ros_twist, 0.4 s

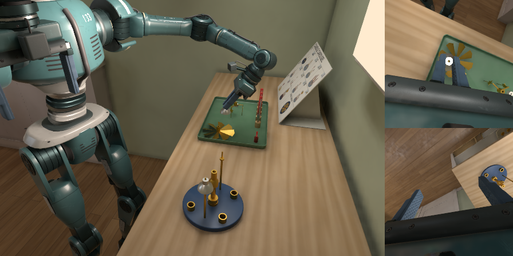R 362 -229 404, 0 0 -100, 0 100 0, 110. L 427 363 157, -50 -27 -82, -49 87 1, 14. Base. Camera 815 -423 598, -48 70 -53, 83 56 -1

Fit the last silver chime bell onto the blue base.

right_twist: {linear: {x: 0.000, y: 0.000, z: 0.000}, angular: {x: 0.00, y: 0.00, z: 0.00}}
right_gripper: {position: 0.110}
left_twist: {linear: {x: 0.102, y: -0.216, z: 0.053}, angular: {x: -0.02, y: 0.00, z: 0.55}}
left_gripper: {position: 0.000}
cmd_vel: {linear: {x: 0.000, y: 0.000}, angular: {z: 0.000}}
